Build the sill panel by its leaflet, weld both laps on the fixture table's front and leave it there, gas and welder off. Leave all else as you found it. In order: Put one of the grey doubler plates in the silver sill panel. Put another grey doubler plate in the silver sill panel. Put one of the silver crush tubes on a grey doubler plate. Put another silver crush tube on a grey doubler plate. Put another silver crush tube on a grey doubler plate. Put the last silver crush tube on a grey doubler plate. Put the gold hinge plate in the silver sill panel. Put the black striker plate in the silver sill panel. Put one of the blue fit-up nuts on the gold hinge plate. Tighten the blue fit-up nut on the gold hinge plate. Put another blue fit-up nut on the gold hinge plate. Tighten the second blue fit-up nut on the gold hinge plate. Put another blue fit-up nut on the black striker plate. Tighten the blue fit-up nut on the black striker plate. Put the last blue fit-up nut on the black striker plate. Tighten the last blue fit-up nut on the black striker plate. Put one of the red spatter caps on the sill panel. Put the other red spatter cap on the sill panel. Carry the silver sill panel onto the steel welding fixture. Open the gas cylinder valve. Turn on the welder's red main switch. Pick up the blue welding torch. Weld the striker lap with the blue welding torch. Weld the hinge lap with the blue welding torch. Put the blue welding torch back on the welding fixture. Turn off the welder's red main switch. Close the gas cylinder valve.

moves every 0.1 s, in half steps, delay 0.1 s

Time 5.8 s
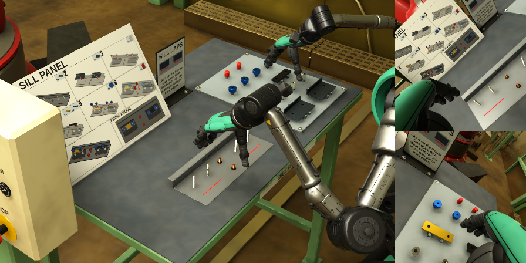C536 R567725642500600500430500572096t515488623i521606624m504606625r487607622l472604602e661695658 L519713527501600500570499428096t515512623i521394624m504394625r487393622l472396602e582721471

hold
B500503502
B501510506
B501520512
B502531519
R494500494 L494504494 B502541525
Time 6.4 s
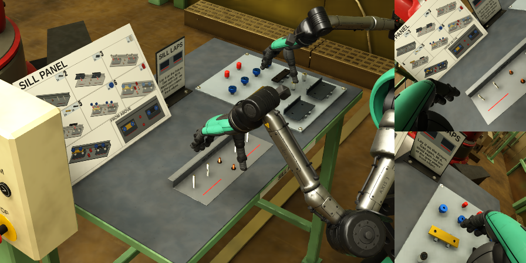C536 R562725637500600500429500570096t515488623i521606624m504606625r487607622l472604602e656695656 L516713521501600499571499430096t515512623i521394624m504394625r487393622l472396602e581721468

B503549530
B503554534
B503559537
B502561538
B502562538
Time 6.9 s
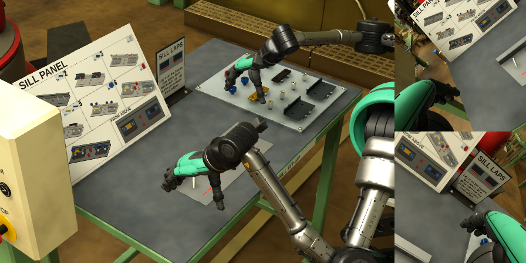C536 R530725603500600500421500561096t515488623i521606624m504606625r487607622l472604602e620695632 L499713482501600500579499439096t515512623i521394624m504394625r487393622l472396602e570721436

B503561537
B503558535
B503552532
B502544528
B502535522
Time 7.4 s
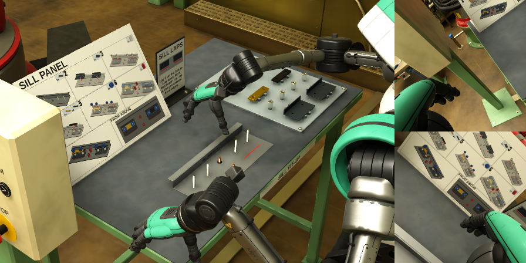C536 R505725570501600501414500552096t515488623i521606624m504606625r487607622l472604602e595695612 L488714446501600500586499448096t515512623i521394624m504394625r487393622l472396602e565721411

B501525516
B501515509
hold
hold
hold
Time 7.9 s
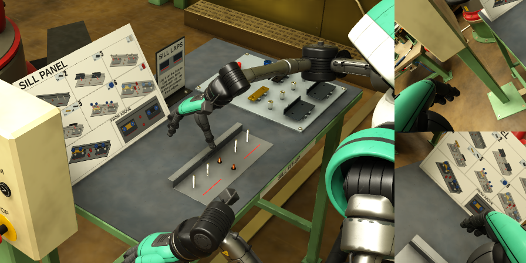C536 R498725557501600501412500548096t515488623i521606624m504606625r487607622l472604602e583695601 L485714433501600501588499452096t515512623i521394624m504394625r487393622l472396602e563721399

hold
hold
R500498498
R500488500e502468506 L502488500e498496504
R502470500e506428508 L502470500e494484508
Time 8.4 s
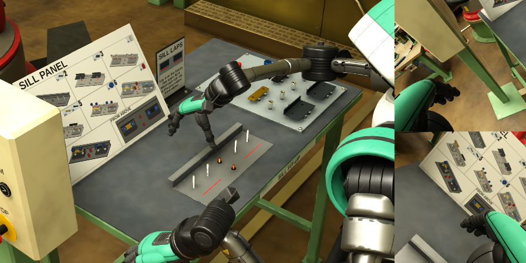C536 R498725558500600500412500548096t515488623i521606624m504606625r487607622l472604602e583695601 L486713434501600500588499452096t515512623i521394624m504394625r487393622l472396602e563721399

R502450500500500502500e510400506 L502452500500500502500e494468510
R504444500e512398500 L502446498e494458508
R502444500e510404498 L502446498e494454506
R500452500e508414494 L500452500e494456506
R498466502500500498500e508428492 L498464502500500498500e500462508
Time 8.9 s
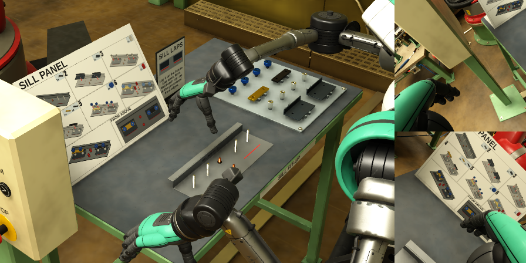C536 R499712558500600501412499548096t515488623i521606624m504606625r487607622l472604602e585674602 L486701434500600500588500452096t515512623i521394624m504394625r487393622l472396602e561713401

Re506446494 Le504476508
R500500500
hold
hold
hold
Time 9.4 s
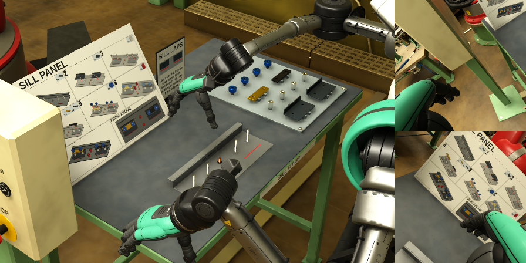C536 R499710558501600501412500548096t515488623i521606624m504606625r487607622l472604602e586663600 L486698434501600500588499452096t515512623i521394624m504394625r487393622l472396602e562708402

hold
hold
Rr500497501
Ri501500500m501500500r500476499l501488505
Ri502500500m502500500r501442481l505457504
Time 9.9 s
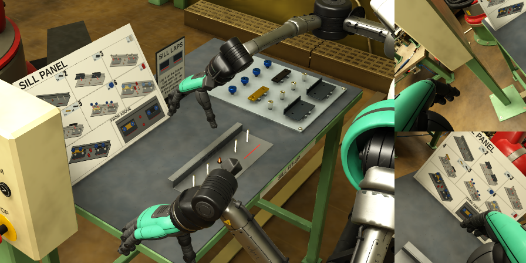C536 R499710558500600501412500548096t515488623i521606624m504606625r487604622l472604603e586663601 L486698434501600500588499452096t515512623i521394624m504394625r487393622l472396602e561708402

R500498500i502500500r502441455l507438480
Rr503465451l505452456
Rl502481460
Rl501499477
Rl501500495
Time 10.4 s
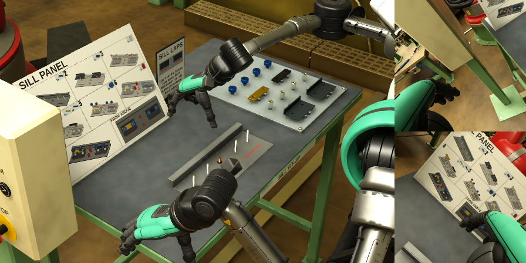C536 R499710558500600501412500548096t515488623i523606624m506606625r490540571l478538566e586663601 L486698434501600500588499452096t515512623i521394624m504394625r487393622l472396602e561708402

Rr500500496l500500496
R500502494496500500500r500501496l500500498
R502506482486500500500
R504512466474500500500r500500499
R508516450462502498500
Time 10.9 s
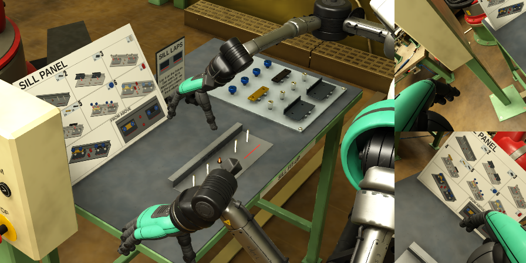C536 R499710555500600495412503548096t515488623i523606624m506606625r490541566l479539560e586663601 L486698434501600500588499452096t515512623i521394624m504394625r487393622l472396602e561708402

R509516432448504498500e510532506
R511510416434508499500e514538508
R513498406422512497500e518548508
R515484404410516495500e524558508
R513462408398520491500e530564508
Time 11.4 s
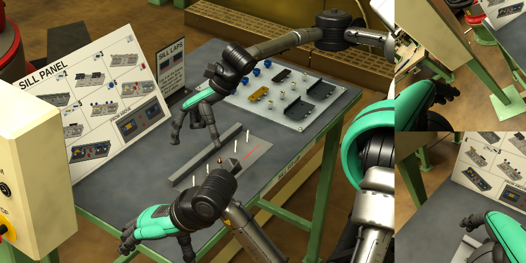C536 R501712534500584445416530545096t515488623i523606624m506606625r490540566l479539560e589672602 L486698434501600500588499452096t515512623i521394624m504394625r487393622l472396602e561708402

R511438420388526487500e536570508
R506416442378532483500e542576506
R496398476370540477500e552578504
R486386520362544471500e560578500
R481384568356548465500e566578495
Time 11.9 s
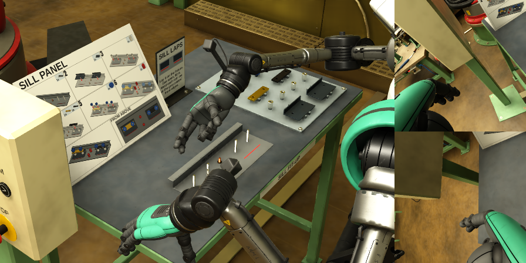C536 R501690518482500402432572512096t515488623i523606624m506606625r490540566l479538560e598689603 L486698434501600500588499452096t515512623i521394624m504394625r487393622l472396602e561708402

R479394616348548461500e574578491
R483412656338546455500e578576487
R493436682334540453500
R505462684334528453500
R517484672336518459500
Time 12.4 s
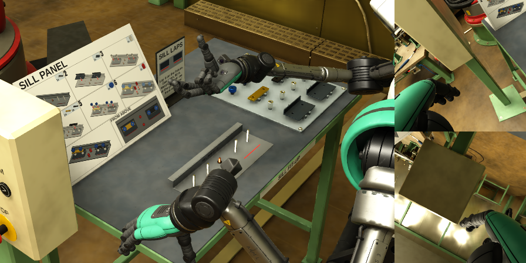C536 R496665554436425482450557435096t515488623i523606624m506606625r490540566l479538560e615706602 L486698434501600500588499452096t515512623i521394624m504394625r487393622l472396602e561708402

R527508658336510463500
R535530648340506469500
R543550640344508473500e556542462
R553572634350512475500e556540460
R565594625356518475500
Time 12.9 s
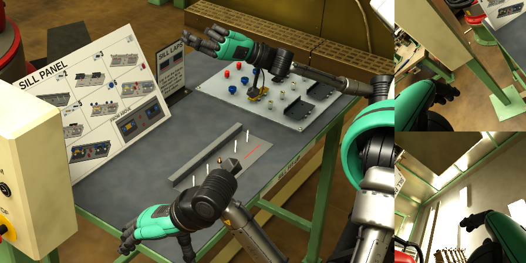C536 R503673595422487561448460425096t515488623i523606624m506606625r490540566l479538560e630717595 L486698434501600500588499452096t515512623i521394624m504394625r487393622l472396602e561708402

R579616617364524473500
R595630607374530469500
R609636593388534465500e570510475
R619630575404536461500
R624618559420536461500
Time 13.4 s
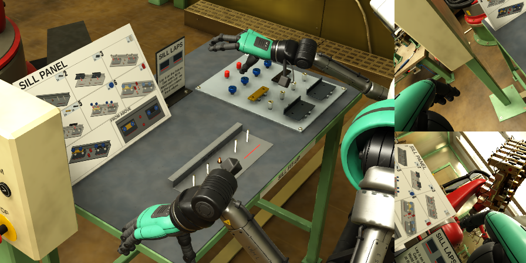C536 R526706621443569545424435506096t515488623i523606624m506606625r490540566l479538560e647722589 L486698434501600500588499452096t515512623i521394624m504394625r487393622l472396602e561708402

R624602547436534459500
R620586539448530458500
R612568531460526460500
R602556523468524464500
R590542517476520468500
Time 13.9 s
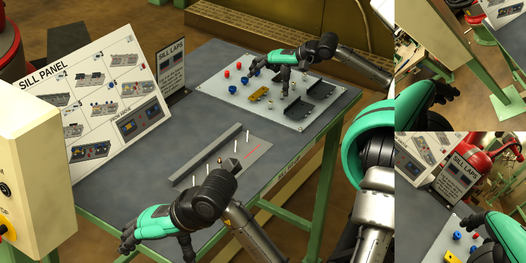C536 R557730630479597513417475550096t515488623i523606624m506606625r490540566l479538560e661720587 L486698434501600500588499452096t515512623i521394624m504394625r487393622l472396602e561708402

R576530513482516472500
R560520510486512478500
R544514508490508484500
R528508504494504490500
R512504502496502494500
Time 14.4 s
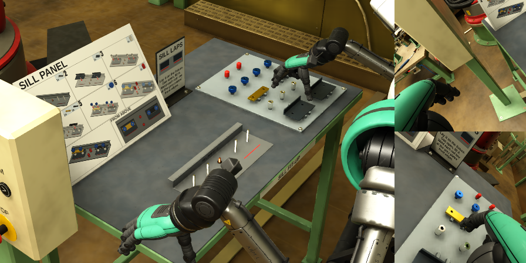C536 R574737632498600501421498561096t515488623i523606624m506606625r490540566l479538560e667717586 L486698434501600500588499452096t515512623i521394624m504394625r487393622l472396602e561708402

R502500500
hold
hold
R500500500t500504501i500493501m500496500
R500502500t500510501i500487501m500490500
R500504500t500511501i500486501m500488500
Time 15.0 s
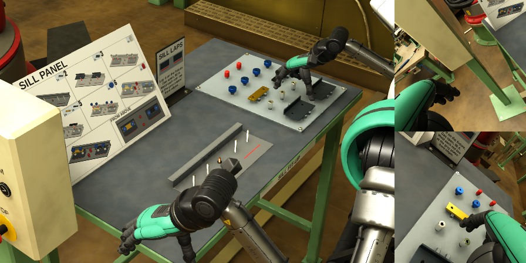C536 R575737632500600500421500562096t515489623i523603625m506605625r490540566l479538560e668717587 L486698434501600500588499452096t515512623i521394624m504394625r487393622l472396602e561708402

Rt500513500i501488500m500488500
R500504500t500512500i501489500m500488500
Rt500512500i500489500m500488500
R500504500t500513500i500488500m500488500
R500504500t500511500i500488500m500488500
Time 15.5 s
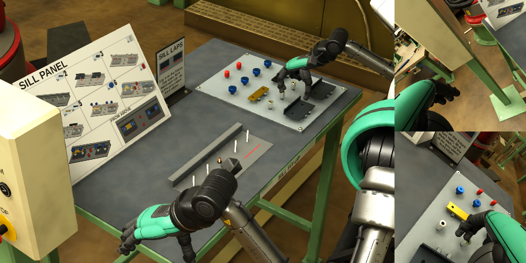C536 R574738632500600500421500562060t515508624i524582626m506585625r490540566l479538560e668717587 L486698434501600500588499452096t515512623i521394624m504394625r487393622l472396602e561708402

Rt500510500i500487500m500488500
R500502500t500509500i500494500m500488500
R500504500t500509500i500494500m500495500
Rt500503500m501495500
R500504500t500504500
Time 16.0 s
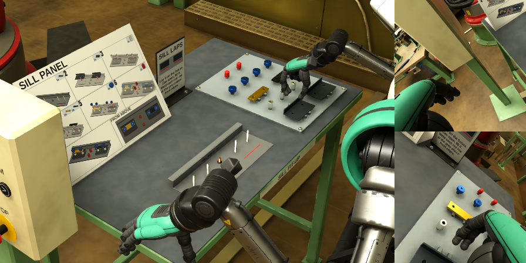C536 R574739632500600500421500562028t515524624i524567626m506568625r490540566l479538560e668717586 L486698434501600500588499452096t515512623i521394624m504394625r487393622l472396602e561708402

Rt500503499i500498499m500498499l500501499
R500504498t501511497i499495498m499495498r500500498l500501498
Rt500501500i499500500m500499500r499500500l500501500
R500504500t500505499i499498499m500497499r500500499l500500499
R500504500t501510497i499495498m500495498r500500497l500500497
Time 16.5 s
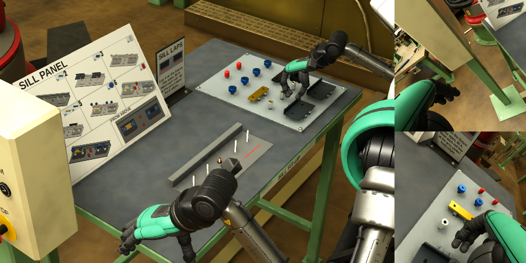C536 R574740632500600500421500562015t516533623i523561625m506563624r490540565l479539559e668717586 L486698434501600500588499452096t515512623i521394624m504394625r487393622l472396602e561708402

R500504500t499498501i501502501m500501501r500500501l500499501
R500502500t499494502r500500502l500500502
R500502500r500500502
R500504500
R500504500m500501500l501500500
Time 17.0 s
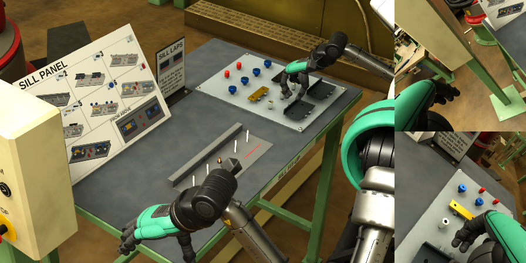C536 R574741632500600500421500562018t515531624i524564626m506564625r490540566l478539560e668718586 L486698434501600500588499452096t515512623i521394624m504394625r487393622l472396602e561708402

R500504500
hold
R500504500
R498510500
R498518500500498500500t500503500i500497500m500497500
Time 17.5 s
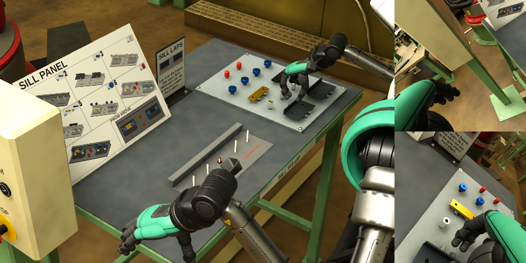C536 R574742632500600500421500562020t515530624i524564626m506564625r490540566l479539560e668718585 L486698434501600500588499452096t515512623i521394624m504394625r487393622l472396602e561708402

R500524500t501504499i500497499m500498499
R502526498t501512497i499493498m500494498r500500498l500500498
R500518498t500502500i500498500m500499500r500501500l500499500
Rt501508498i499496499m500496499r500500499l500500499
Rt499495502i500502501m500501501r500500501l500500501
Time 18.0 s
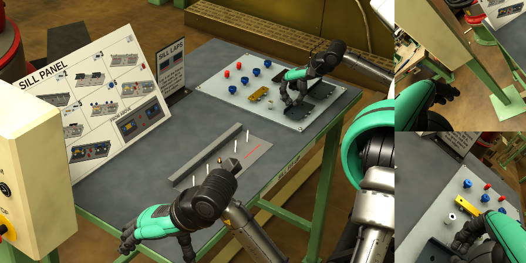C536 R574747632500600499421500561006t516538623i523558625m506560624r490540565l479539559e669718584 L486698434501600500588499452096t515512623i521394624m504394625r487393622l472396602e561708402

Rt499498502i500499501m500499501
Rt499495501i501498501m500497501
Ri500495500m500496500
Rt500498500i500494500m500495500
Ri500494500m500495500
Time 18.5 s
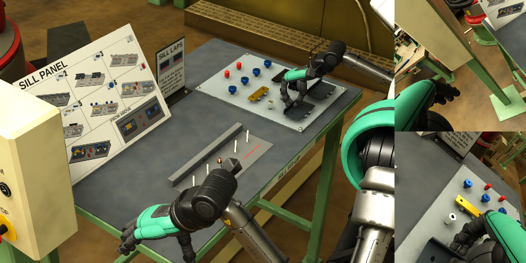C536 R574747632500600500421500561008t515534624i524556626m506557625r490540566l479539560e669718584 L486698434501600500588499452096t515512623i521394624m504394625r487393622l472396602e561708402

Ri500499499m500495500
Rt501504499i499497498m500499499
Rt501513496i498494497m500497497r500500498l500500498
Rt502521492i498490496m499493495r500500497l501500497
Rt503524490i497488495m499491495r500500497
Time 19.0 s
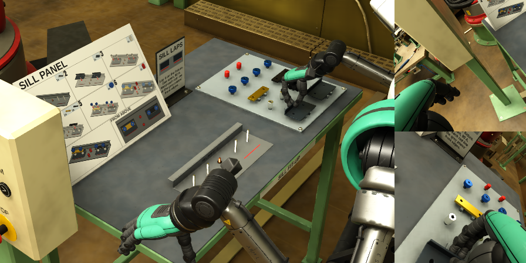C536 R574747632500600500421500561000t515536624i523551625m506552624r490540565l478539559e669718584 L486698434501600500588499452096t515512623i521394624m504394625r487393622l472396602e561708402

Rm499491495r500500497l501501497
Ri496488495m499490495r500500497
Rr500500497l500500498
Ri498487494r500500497l500500498
R500490500m500491495l500500498
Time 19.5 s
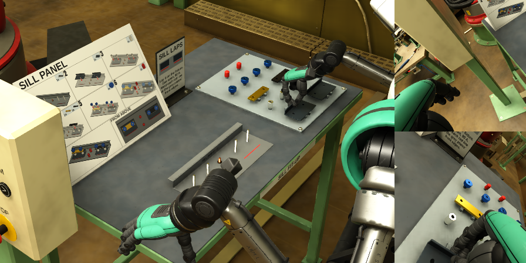C536 R574747632500600500421500561000t514538623i521550625m505551624r490540560l479540555e669718584 L486698434501600500588499452096t515512623i521394624m504394625r487393622l472396602e561708402

R500474500r500501497l500501498
R492452492
R478438476t503524490i495490496l500501499
R456444452r499501499l500501499
R435466431
